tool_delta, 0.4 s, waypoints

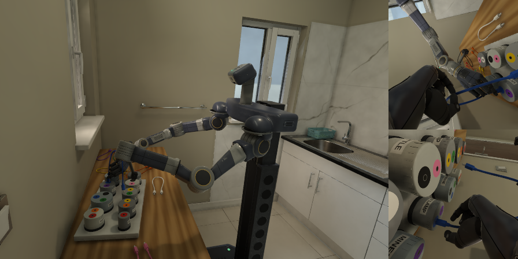R -412 553 1041, -81 54 -22, 26 0 -97, 12, tips 15 28 125, 15 66 125, 6 44 74, -10 40 66, -22 39 59. L -320 413 952, -73 47 49, -56 0 -83, 0, tips 18 -39 107, 19 -53 108, 6 -45 62, -10 -43 56, -22 -42 51. Base. Camera 1504, 2 26 97, 100 -6 0

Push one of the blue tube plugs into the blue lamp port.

R498499502500500500492t500505500i501495500m500500500r500500500l501501500 L500500500500500500501t504474479i506524479m500501500r500500500l501500501 B500500500
